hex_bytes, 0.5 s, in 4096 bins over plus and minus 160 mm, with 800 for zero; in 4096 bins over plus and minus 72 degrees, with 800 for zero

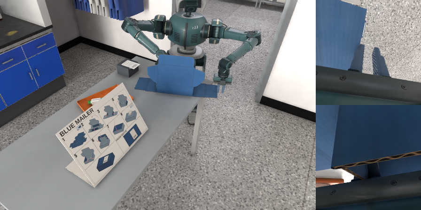R 2 946 1289, -9 87 -49, 98 0 -17, 2. L 411 951 1237, 2 100 0, 98 -2 -19, 18. Base. Camera 964, 0 66 76, 100 0 0

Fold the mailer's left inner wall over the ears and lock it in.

800800800800800800FDC7FE7475FA800800800D12800800800
